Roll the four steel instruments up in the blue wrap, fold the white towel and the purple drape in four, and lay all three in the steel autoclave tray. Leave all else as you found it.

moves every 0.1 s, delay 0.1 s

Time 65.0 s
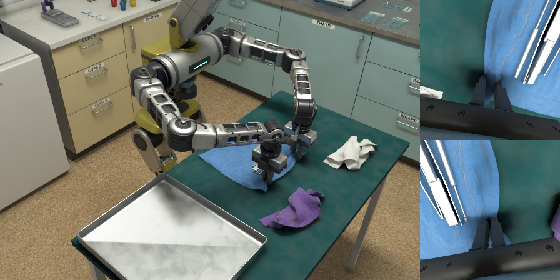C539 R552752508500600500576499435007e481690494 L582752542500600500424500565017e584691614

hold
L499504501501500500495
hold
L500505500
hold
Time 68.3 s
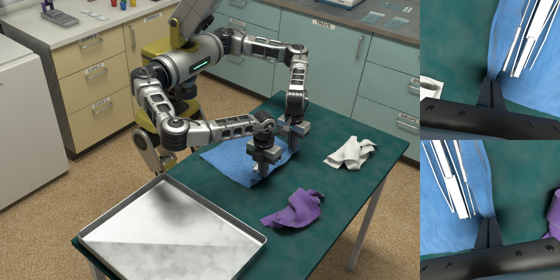C539 R548746511509599493576489436002e475687490 L578746546509599492425512565002e587687621

R495495505496500496500 L495496505497500496500
R495496505496500496500 L494496505497500496500
R494497505496500496500 L494497505496501495500
R493498505497500496500 L494497505496500495500
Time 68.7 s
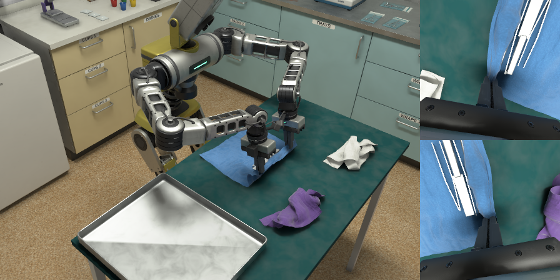C539 R546744513516598487575479437002e472686489 L575744548516598486426521564002e588686625

R493499505497500496500 L494498505497500496500
R494499505497500496500 L493499505497500496500
R494499505496500496500 L494500506496500496500
R493500505496500496500 L494500506496500496500
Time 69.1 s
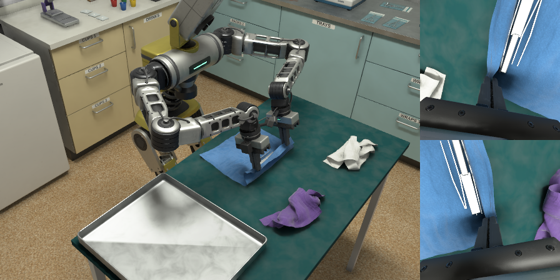C539 R543743516522596482573471438002e469686488 L573744550522596481428530562002e589686628

R493500505497500496500 L493500506497500496500
R493500505497501496500 L493500505497500495500e501496503
R493500505496501496500 L494500506497500495500
R493501506496500496500e496498498 L494501506497500496500
